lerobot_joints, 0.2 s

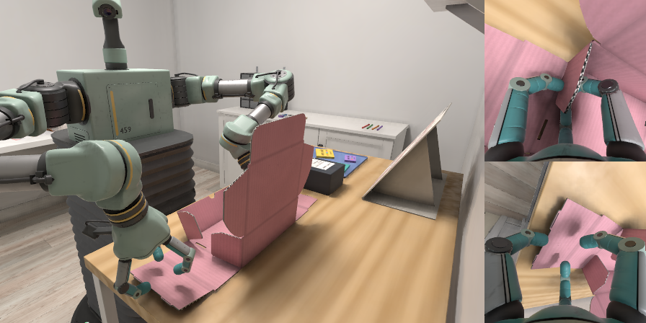R joints 82 52 -84 98 -110 92 107, 504 -232 29, 0 31 -95, 0 95 31, 51, tips 0 -37 136, 28 16 133, -28 16 132. L joints 97 27 -118 120 -162 87 49, 545 112 14, 62 2 -78, 67 -53 51, 0, tips 0 8 132, 12 -4 133, -4 -1 133. Torso joints 263. Base. Camera 879 -479 396, -58 74 -33, 79 62 1
{"right_j1.pos": 81.8, "right_j2.pos": 51.6, "right_j3.pos": -83.7, "right_j4.pos": 98.2, "right_j5.pos": -110.0, "right_j6.pos": 92.5, "right_j7.pos": 107.3, "right_grip.pos": 36, "right_thumb_x.pos": 0.0, "right_thumb_y.pos": -36.5, "right_thumb_z.pos": 135.6, "right_index_x.pos": 27.7, "right_index_y.pos": 16.1, "right_index_z.pos": 132.6, "right_middle_x.pos": -27.7, "right_middle_y.pos": 15.9, "right_middle_z.pos": 132.3, "left_j1.pos": 97.4, "left_j2.pos": 27.4, "left_j3.pos": -117.8, "left_j4.pos": 119.5, "left_j5.pos": -162.3, "left_j6.pos": 87.4, "left_j7.pos": 49.4, "left_grip.pos": 0, "left_thumb_x.pos": 0.0, "left_thumb_y.pos": 8.0, "left_thumb_z.pos": 132.4, "left_index_x.pos": 11.7, "left_index_y.pos": -3.8, "left_index_z.pos": 132.7, "left_middle_x.pos": -4.3, "left_middle_y.pos": -0.7, "left_middle_z.pos": 132.8, "t1.pos": 263.4, "forward.pos": 0.0, "left.pos": 0.0, "turn_left.pos": 0.0}

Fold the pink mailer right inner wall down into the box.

{"right_j1.pos": 81.7, "right_j2.pos": 51.4, "right_j3.pos": -83.4, "right_j4.pos": 98.0, "right_j5.pos": -109.4, "right_j6.pos": 92.3, "right_j7.pos": 107.2, "right_grip.pos": 25, "right_thumb_x.pos": 0.0, "right_thumb_y.pos": -26.5, "right_thumb_z.pos": 131.6, "right_index_x.pos": 27.8, "right_index_y.pos": 15.8, "right_index_z.pos": 133.2, "right_middle_x.pos": -28.3, "right_middle_y.pos": 16.1, "right_middle_z.pos": 132.3, "left_j1.pos": 96.5, "left_j2.pos": 26.6, "left_j3.pos": -118.9, "left_j4.pos": 118.8, "left_j5.pos": -164.1, "left_j6.pos": 87.8, "left_j7.pos": 49.9, "left_grip.pos": 0, "left_thumb_x.pos": 0.0, "left_thumb_y.pos": -2.3, "left_thumb_z.pos": 125.4, "left_index_x.pos": -1.3, "left_index_y.pos": 0.4, "left_index_z.pos": 123.7, "left_middle_x.pos": 9.8, "left_middle_y.pos": 4.9, "left_middle_z.pos": 120.5, "t1.pos": 263.1, "forward.pos": -0.1, "left.pos": 0.1, "turn_left.pos": 0.0}
